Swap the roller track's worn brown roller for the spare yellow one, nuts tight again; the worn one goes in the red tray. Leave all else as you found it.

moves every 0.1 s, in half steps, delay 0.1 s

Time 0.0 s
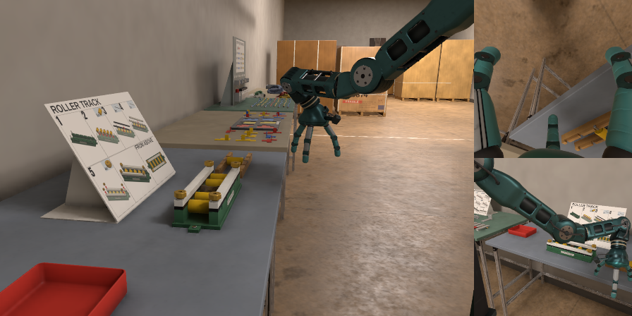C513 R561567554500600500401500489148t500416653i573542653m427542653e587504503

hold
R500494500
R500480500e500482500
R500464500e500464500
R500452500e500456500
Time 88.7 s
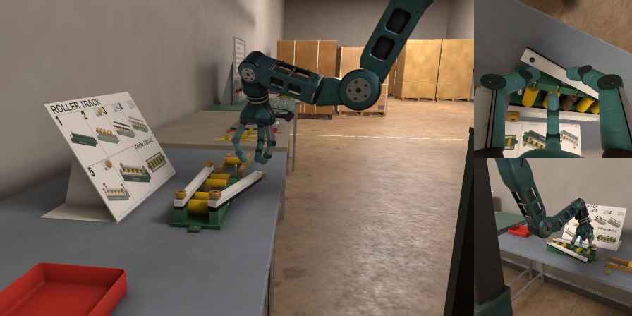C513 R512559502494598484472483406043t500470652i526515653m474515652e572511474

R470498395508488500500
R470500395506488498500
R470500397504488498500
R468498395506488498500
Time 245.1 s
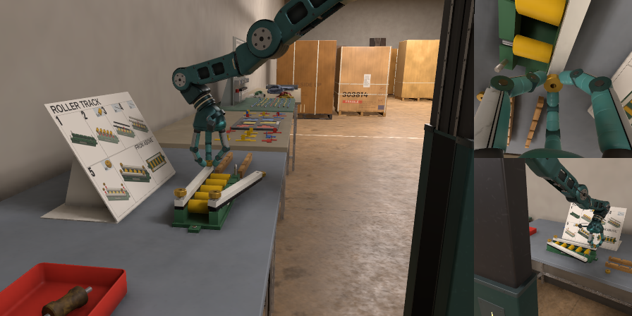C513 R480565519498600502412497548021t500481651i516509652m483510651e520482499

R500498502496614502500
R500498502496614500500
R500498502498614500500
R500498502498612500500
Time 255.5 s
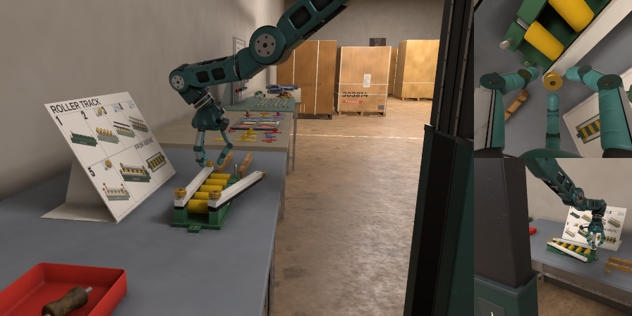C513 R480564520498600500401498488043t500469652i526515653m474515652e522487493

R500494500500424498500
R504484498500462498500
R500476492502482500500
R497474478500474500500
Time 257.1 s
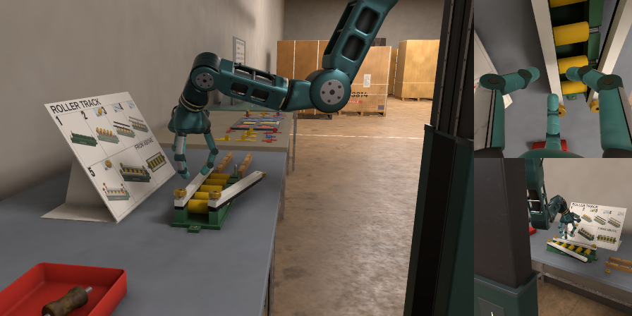C513 R473559469501600501574500432043t500469652i526515653m474515652e550511464

R489506423498420500500
R491512440496434500500
R494518460496456500500
R497524482498480500500
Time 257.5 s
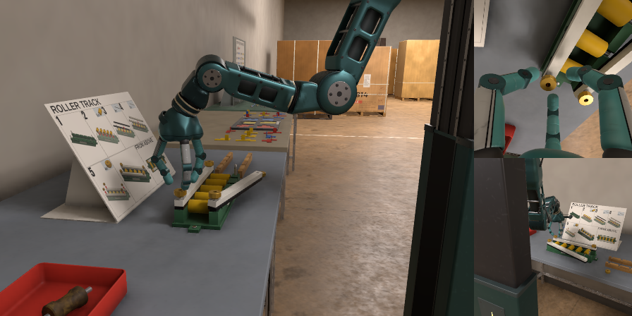C513 R470560453500600501599500486043t500469652i526515653m474515652e552512462

R500522496
hold
hold
R500500502
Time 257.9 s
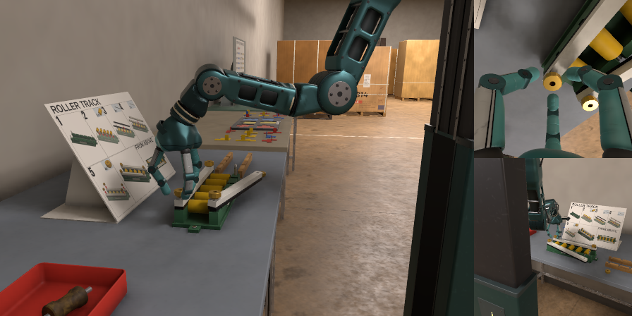C513 R470564450500600501600500495043t500469652i526515653m474515652e552512462

hold
hold
hold
R498502500
hold
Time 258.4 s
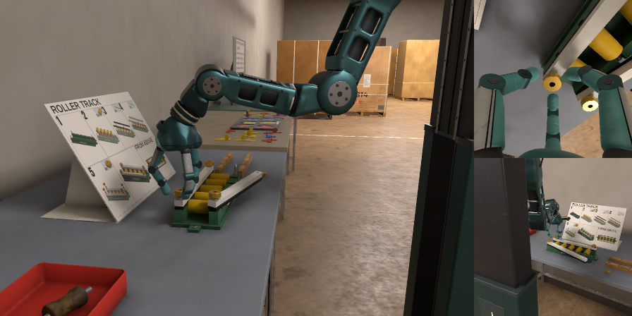C513 R470564450500600500600500494043t500469652i526515653m474515652e552512462

hold
R500500500
hold
Rt500503500i497498500m501499501
Rt500508500i495497500m506496501
Rt500511500i495497500m509495500
Rt500505500i495497500m505497500
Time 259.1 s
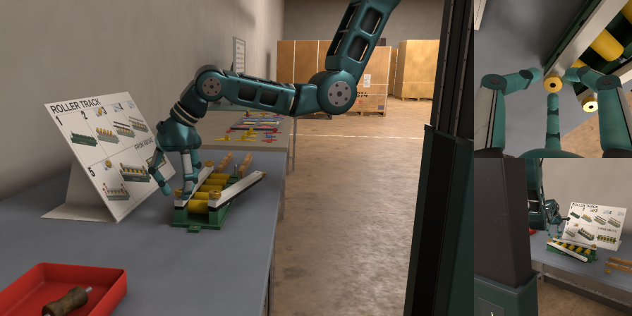C513 R470564450500600500600500494038t500473652i523514653m475514653e552512462

Rt500504500i495497500m505497500
Rt500504498i493496497m506497497
Rt500511495i487492493m514492493
Rt500513495i485491492m516491492
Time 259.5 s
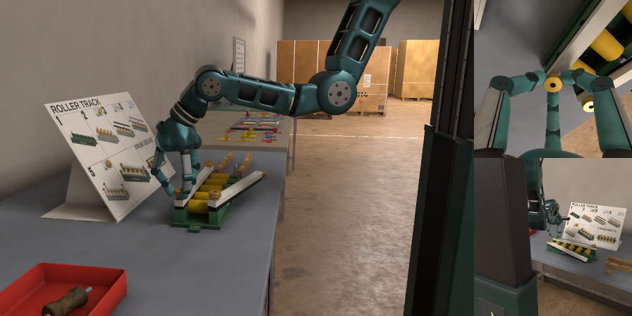C513 R470564450500600500600500494024t500480652i518510653m482510653e552512462

R500498500500508500500t500511496i488493494m514492493
R500498500500544500500t500508497i490494496m511494495
R500500500500584500500t500507497i492495497m509495496
R500500500500606500500i493496496
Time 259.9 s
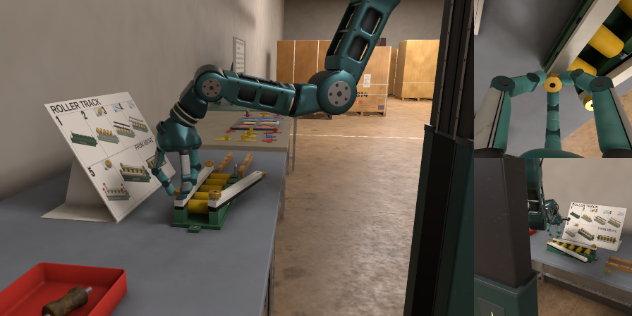C513 R470564450501600500598499481021t500481652i516509652m483510652e551512461

R500500500500612500500
R500500500502612500500
R500500500502612500500
R498500500500614500500
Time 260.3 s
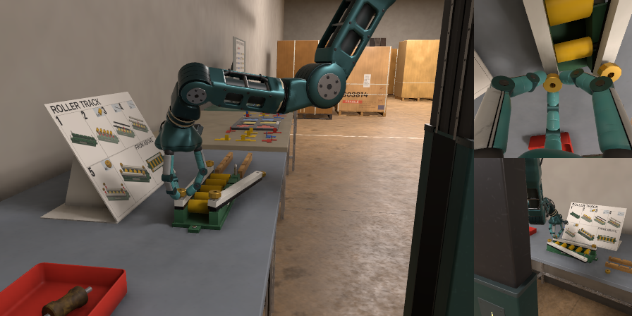C513 R470564450500600500555500416022t500481652i517510651m483510652e542507455

R500500500500614498500i492495496m510494495
R500500500500612498500t500508496i491495496m510494495
R498500500500612498500
R500498500500612498500t500509496m510493495
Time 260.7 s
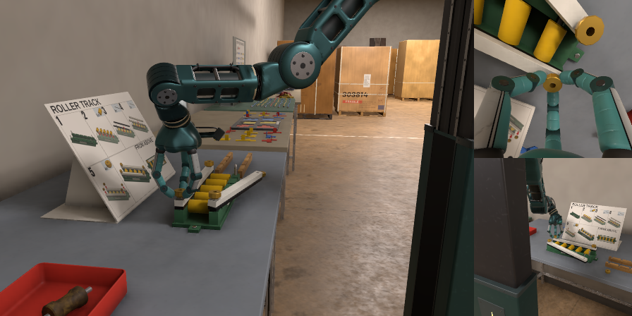C513 R470564450500600500474500403022t500481652i517510651m483510652e528496452

R500498502500612500500t500511496i489493495m512492494
R500500502500612500500t500512495i488492494m514491493
R500498500500614500500m514491493
R500498500500614498500t500510495i489493494m512492493
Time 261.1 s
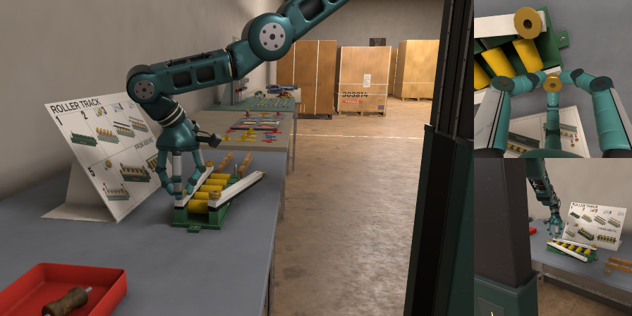C513 R469565450500600500411500454021t500481652i516509652m484510652e514482454

R500500502500612498500t500510496i491494495m511493494
R500500502500612500500t500509496i492494496m510493494
R500498500500614502500m510493495
R500500500500612502500i492495496m510493495
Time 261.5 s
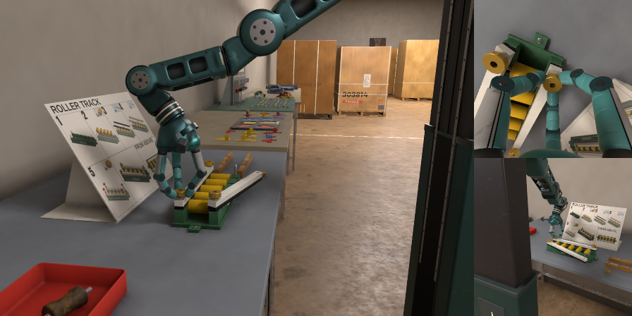C513 R469565450501600501407501535021t500481652i516509651m484509652e514484462

R500500500498612502500i492495496m510493495
R500500500498614502500
R500500500500612502500
R500500500500612502500t500509496m510493495
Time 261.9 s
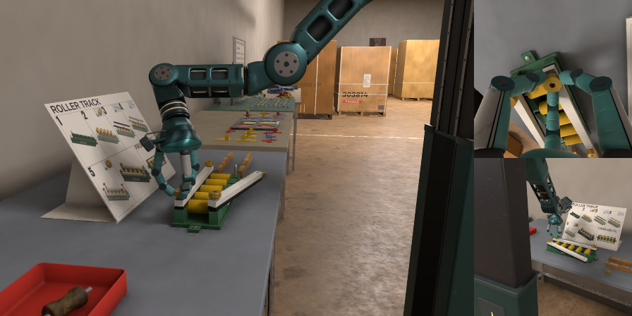C513 R469565451501600500464500593022t500481652i516509652m483510652e528499467

R500500500500612502500i493495496m509493495
R500500500500612500500i493495496m509493495
R500500500500612500500i493495496m509493495
R500500500500614502500i492494496m510493495
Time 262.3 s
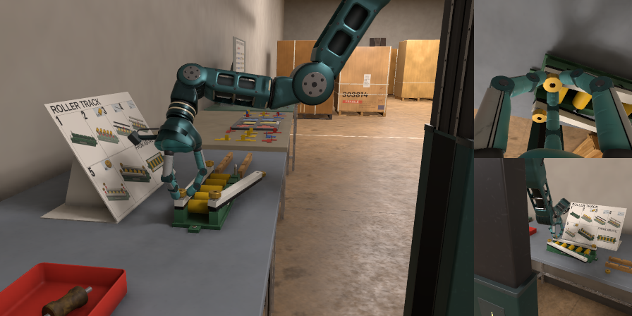C513 R470565451501600500544499590022t500481652i516510652m483510652e543508467

R500500500502608502500i492494496m510492494
R500498500500570502500t500510496i492494496m511492494
R498500500500528502500i492494496m511492494
R498500500t500508497i493495497m508493496
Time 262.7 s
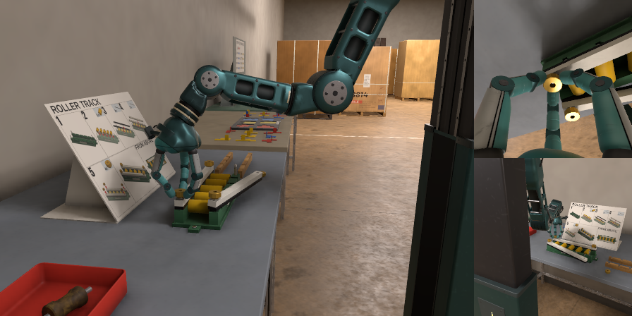C513 R470565450500600500592500539022t500481652i517510652m483510652e551512464

Rt500506497i495496497m507494496
Rt500506498i495496498m506495497
R498500500500496500500t500502499i498499499m503498499
R500500500500492500500t500499500i501500500m500500499
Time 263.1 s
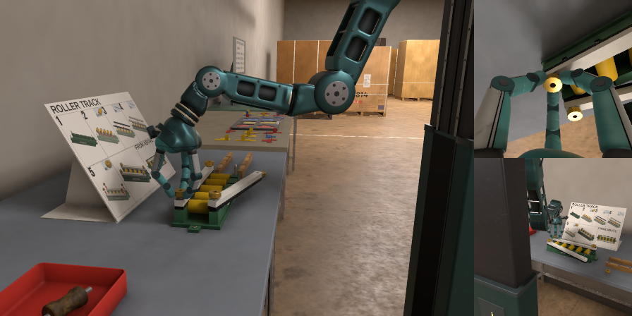C513 R470565450500600500593500536022t500481652i517510652m483510652e552512464

R500500500500484500500m499500500
R500500500500472498500t500498500i501501500m499501500
R500500500500442498500t500498500i502501500m498501500
R500500500500410498500t500495500i504503500m495503500
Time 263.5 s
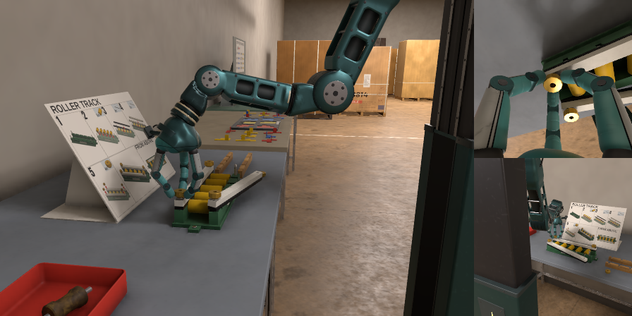C513 R470564450500600500588500547026t500479652i518511652m482511652e551512465

R500502500500392500500t500495500i505503500
R498500500498388500500i503502500
R498500500498390498500
R498498502500390498500t500499500
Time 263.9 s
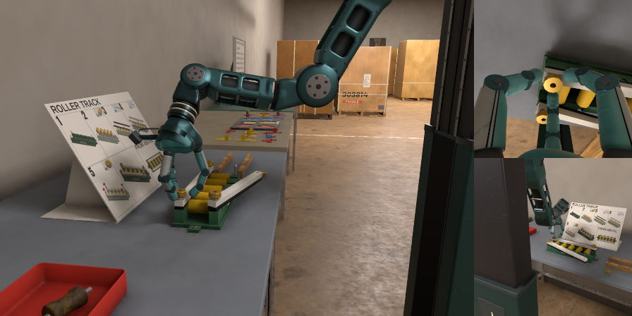C513 R470565450500600501534499594036t500474652i523513652m477513652e542508467

R500500500500390500500
R500500498498390500500
R500498500500390498500i501500500
R500498500500392498500
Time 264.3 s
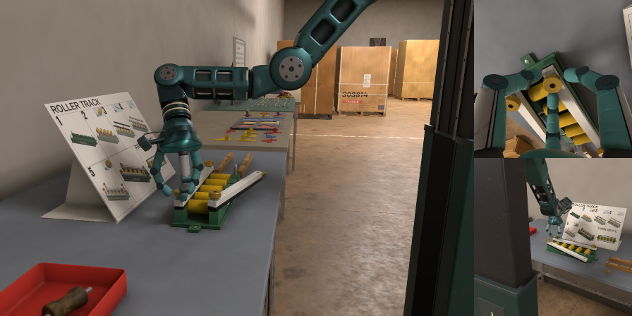C513 R469565450499600500455500589037t500473652i523513652m477514652e527498467

R500498498500390498500
R500500498500390500500
R500498498500390500500
R500498500500390500500
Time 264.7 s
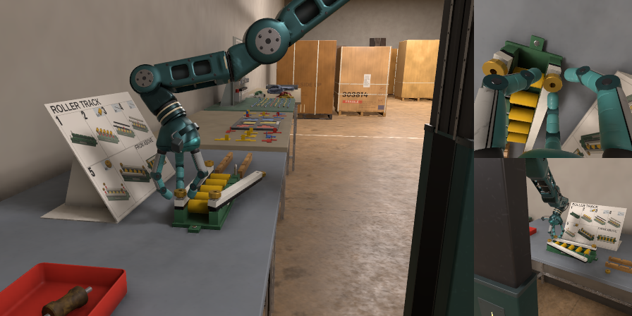C513 R469565451500600500404500528038t500473652i524514652m477514652e514484461

R500498500502392500500
R500500498502390500500
R500502498500390500500
R502502498500390500500
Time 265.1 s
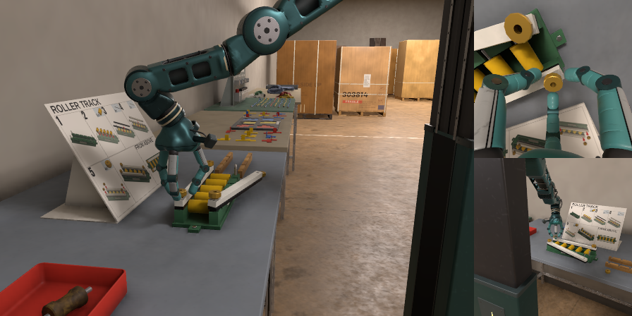C513 R469564451500600500414500449038t500473652i524514652m477514652e514482454

R502500500502390502500
R502500500500390502500
R502500500500390502500
R500502500500390502500
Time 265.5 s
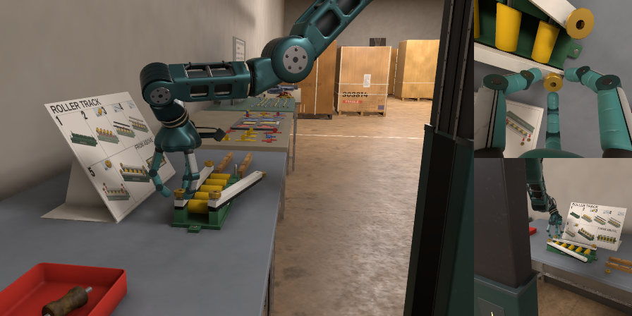C513 R469564450501600499478499402038t500473652i524514652m477514652e528496452

R502502500500390500500
R502500500500390500500
R502500500500390502500
R500500500500390502500
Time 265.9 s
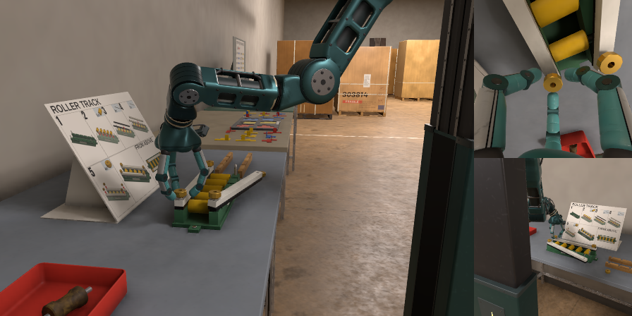C513 R470564450501600500556499417038t500473652i524514652m477514652e542507455

R500502500500390502500
R500502502498396502500
R500500502498432502500
R500500500500474502500
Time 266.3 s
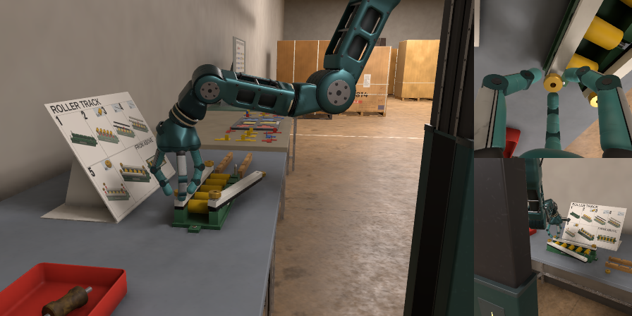C513 R470565450500600500599500483038t500473652i524514652m477514652e551512461

R500500500500496500500
hold
Rt500502500i498499500m502499500
Rt500505500i496498500m504498500
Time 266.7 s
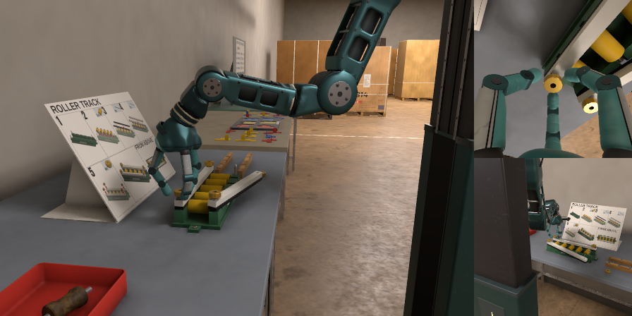C513 R469564451500600500600500494038t500473652i524514652m477514652e552512462

R500500500m504498500
Rt500505500i496498500m504498500
Rt500504500i496498500m504498500
Rt500503499i495497498m505497498
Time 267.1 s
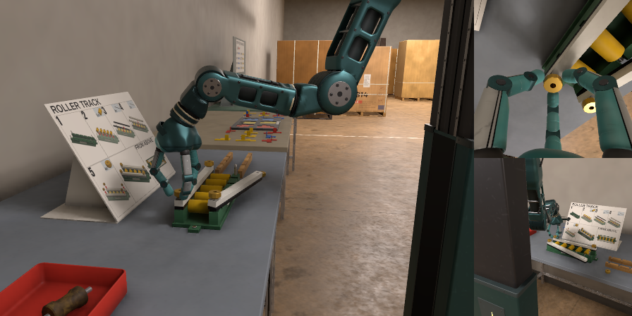C513 R469564451500600500600500494028t500478652i520512652m480511652e552512462

Rt500509496i489494494m512493494
Rt500514493i483490490m518490490
R500500500500504500500t500514493i483490491
R502498500500542500500i483490491m518489490
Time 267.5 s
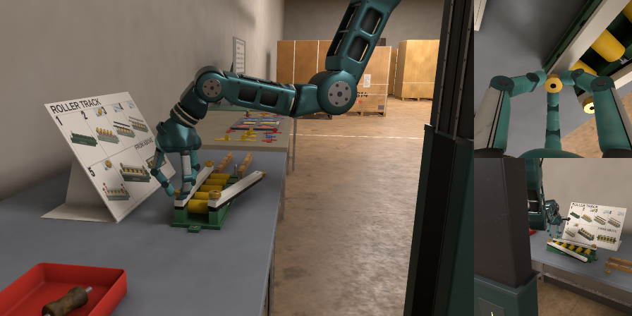C513 R469565450500600500600500494021t500481651i517510651m483510652e552512462

R502498498500584498500t500513494
R500500498500608500500t500514494
R500498498500614500500
R500498498502614500500
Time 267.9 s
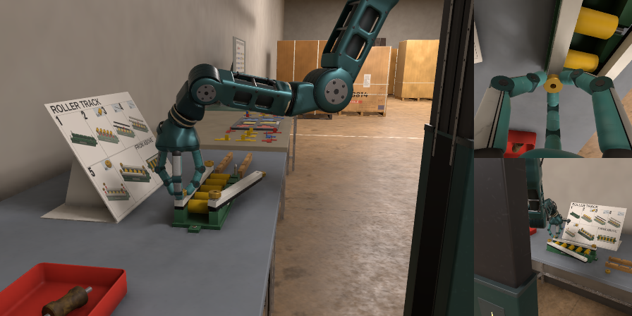C513 R469565451500600500584499446021t500482651i516509651m483510652e548510458

R500500498502614500500
R500498498500614500500t500512494i485491492m516490491
R498498498500614498500t500511495i486492493
R498500498500614498500i487492493m515491492
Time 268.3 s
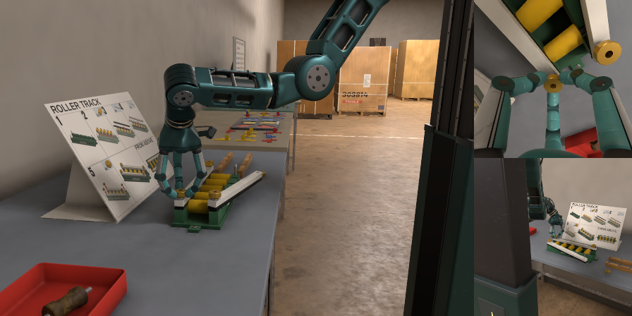C513 R470565451499600499516499401021t500482652i516509651m483510652e536503453

R498498498500614498500
R498498500500614498500t500511495m514491492
R498500500500614498500i487493493
R498498500500614500500
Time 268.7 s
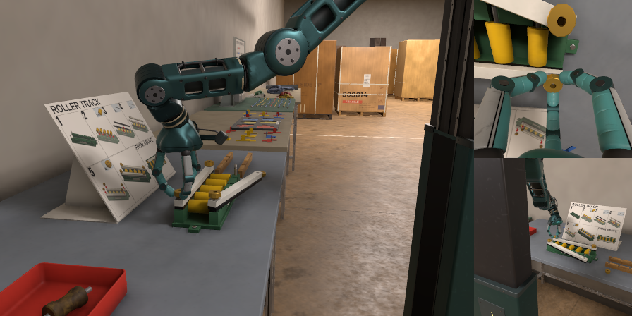C513 R470565450500600500438500422021t500481652i516509651m483510652e521490452

R498498500500614500500
R498498502498616500500
R498498502498616500500
R498500502498614500500
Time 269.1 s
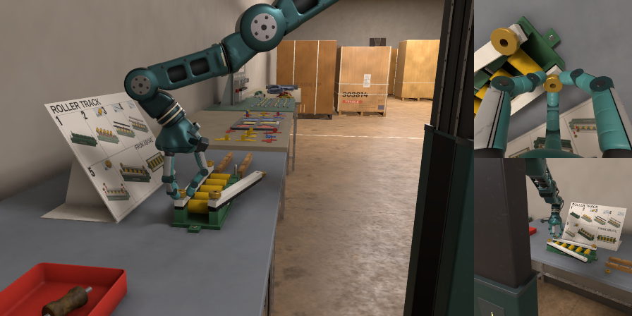C513 R470565450499600501400499494021t500481652i516509651m483510652e512480457

R498500502498614500500
R498500502498614500500
R500500502498614502500
R500500502498614502500
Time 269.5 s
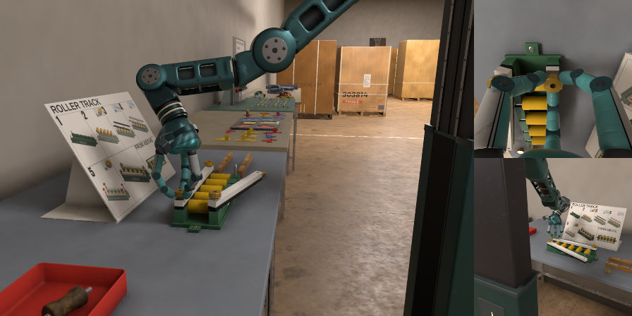C513 R470565450500600501429499570021t500481652i516509651m483510652e521492465

R500500502498614502500
R500500502498614502500
R502500502500616502500
R502500502500614500500
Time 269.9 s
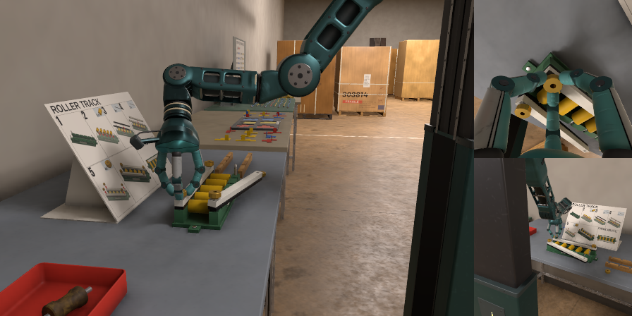C513 R469565450500600501504499600021t500481652i516509651m483510652e536504468

R502500502500614502500
R502500502500612502500
R502500500500606502500
R502498500500572502500
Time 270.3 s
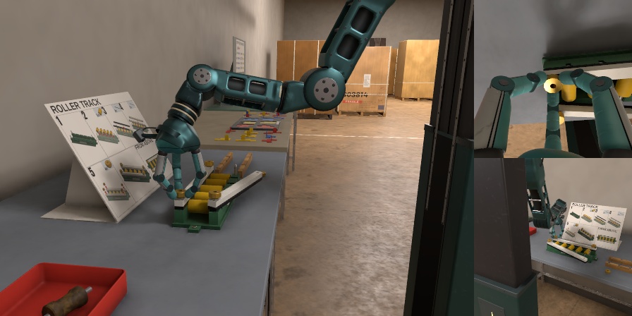C513 R469565450501600500577499564021t500481652i516509651m483510652e548511466

R500498500500532502500
Ri488493494m514491492
Rm514490492
Rm514490492
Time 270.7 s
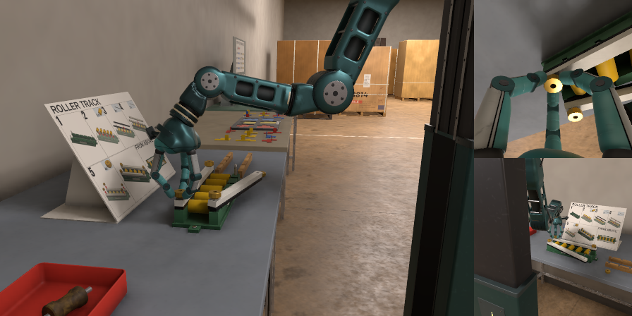C513 R469565450500600500593500536021t500481652i516509651m483510652e551512464

Rt500510495m514491492
R502498500m514491492
Rm513491492
Rt500511495m514490492
Ri487492493m514490492
Rm515490492
Rm514490492
R502498500500498500500t500507497i492495496m509494495
R502498500500494500500t500501499i499499499m502499499
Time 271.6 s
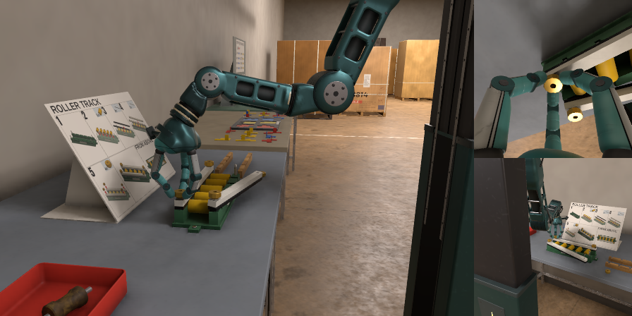C513 R469565450500600500593500536021t500481652i516509651m483510652e551512464

R502498500500490500500t500499500i501500500m499500500
R502498500500482500500t500499500i501501500m499501500
R502498500500462500500t500499500i501501500m498501500
R502500500500428500500t500498500i502501500m498501500
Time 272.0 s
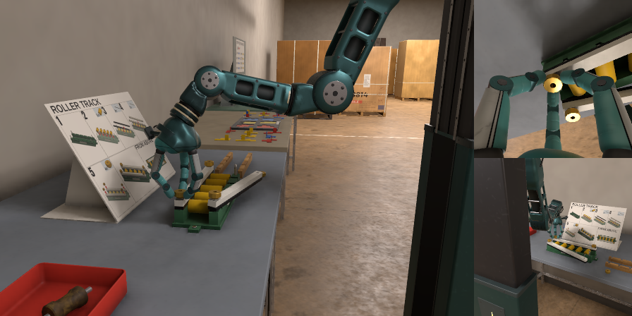C513 R469565450500600500590500544025t500479652i518510652m482511652e551512465

R502502500500402500500t500495500i504502500m496502500
R498500500500392500500t500495500i504502500m496502500
R498500502500390500500
R498500502500388498500i502501500
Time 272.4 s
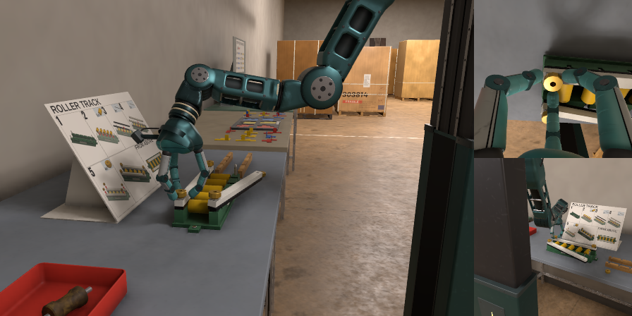C513 R470565450500600501546500589033t500474652i521512652m479512652e544509467

R498498500500390498500i502501501
R498498500498392498500
R500500500498390498500
R500498500500390500500
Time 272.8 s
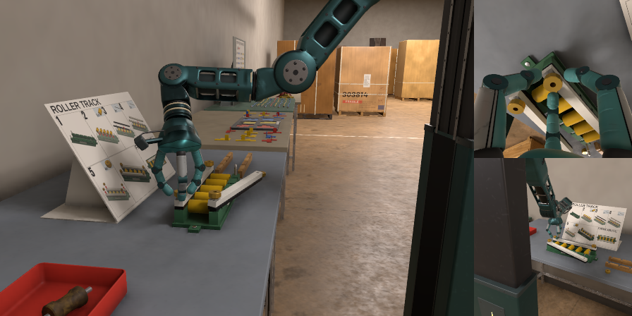C513 R470565451500600500467500594037t500473652i523514652m477513652e530500467

R498498498500390500500
R498498498500390500500
R500498498500390500500
R502500498502390500500
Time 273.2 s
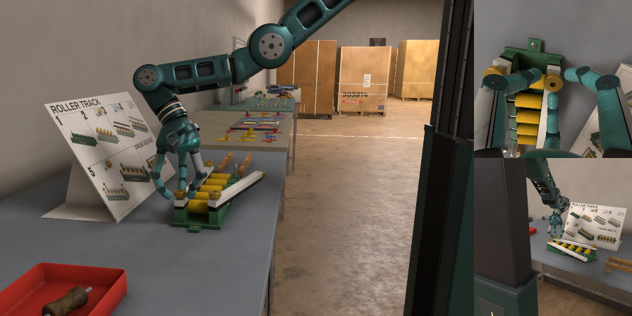C513 R469565451499600500408500540037t500473652i524514653m477513652e516486463

R500500498502390500500
R500500498500390500500
R500498498500390500500
R502500500502390500500
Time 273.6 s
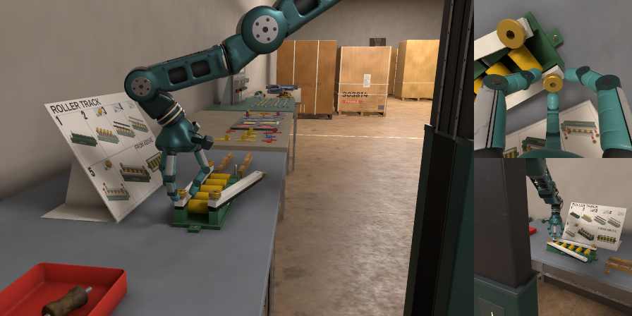C513 R469565450500600499408499460037t500473652i524514653m477513652e513482455

R502500500502390500500
R500502500500390500500
R500502500500390502500
R502500500500390502500
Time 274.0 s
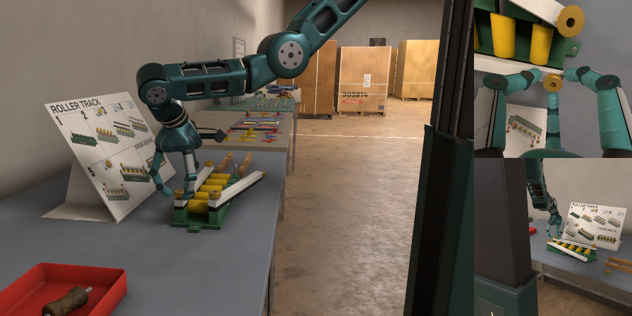C513 R470565450501600499466500406037t500473652i524514653m477513652e525494452

R502500498500390502500
R502500500502390502500
R502502500500390502500
R502502500500390500500
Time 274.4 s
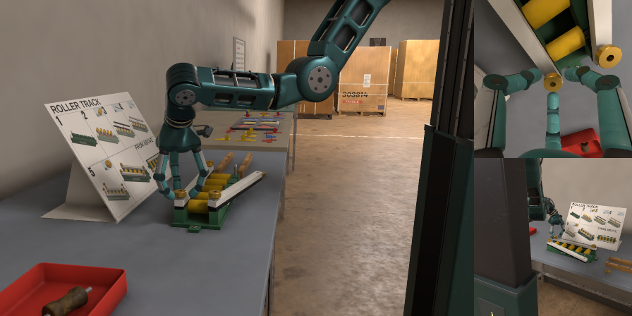C513 R470564450500600500545500411037t500473652i524514653m477513652e540506454

R500500502500392500500
R500500502500390500500
R500500502498406502500
R500500500498450502500
